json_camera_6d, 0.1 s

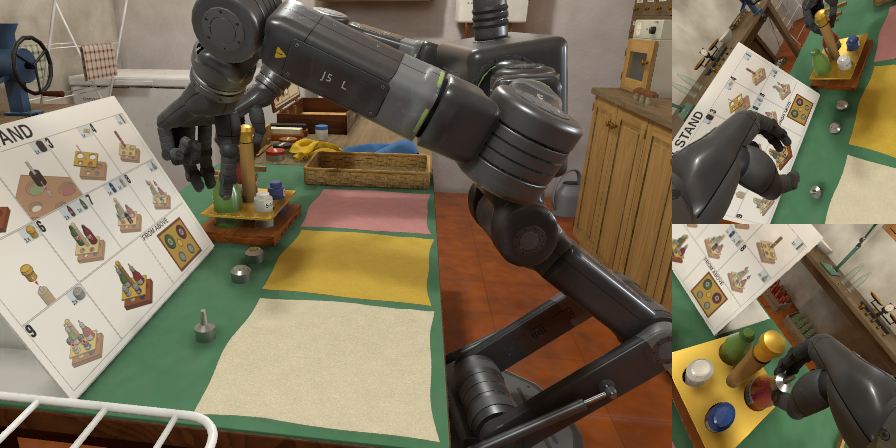R -185 -136 1059, -4 94 33, -95 7 -31, 16, tips 14 29 124, 23 60 125, 6 60 123, -10 43 56, -22 42 51. L -151 -50 669, 0 93 36, 66 27 -70, 36, tips 15 -21 124, 23 -72 126, 6 -72 125, -10 -40 66, -21 -39 60. Base. Camera 385, 0 -93 -36
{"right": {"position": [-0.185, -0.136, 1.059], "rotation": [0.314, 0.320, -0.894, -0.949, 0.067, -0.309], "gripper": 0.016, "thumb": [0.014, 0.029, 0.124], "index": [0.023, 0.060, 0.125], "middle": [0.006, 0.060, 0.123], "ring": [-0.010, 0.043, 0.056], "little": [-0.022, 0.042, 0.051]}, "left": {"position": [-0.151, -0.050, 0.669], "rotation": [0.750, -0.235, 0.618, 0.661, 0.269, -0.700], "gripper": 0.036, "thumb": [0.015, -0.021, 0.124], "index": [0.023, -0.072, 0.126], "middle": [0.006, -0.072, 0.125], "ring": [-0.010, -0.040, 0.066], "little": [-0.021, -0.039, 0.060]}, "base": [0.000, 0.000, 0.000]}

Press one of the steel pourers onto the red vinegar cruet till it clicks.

{"right": {"position": [-0.183, -0.123, 1.065], "rotation": [0.314, 0.323, -0.893, -0.949, 0.082, -0.305], "gripper": 0.001, "thumb": [0.017, 0.053, 0.116], "index": [0.021, 0.045, 0.120], "middle": [0.005, 0.050, 0.120], "ring": [-0.010, 0.043, 0.056], "little": [-0.021, 0.041, 0.051]}, "left": {"position": [-0.152, -0.050, 0.669], "rotation": [0.750, -0.236, 0.617, 0.661, 0.269, -0.700], "gripper": 0.035, "thumb": [0.015, -0.021, 0.124], "index": [0.023, -0.072, 0.126], "middle": [0.006, -0.072, 0.125], "ring": [-0.010, -0.040, 0.066], "little": [-0.020, -0.039, 0.059]}, "base": [0.000, 0.000, 0.000]}
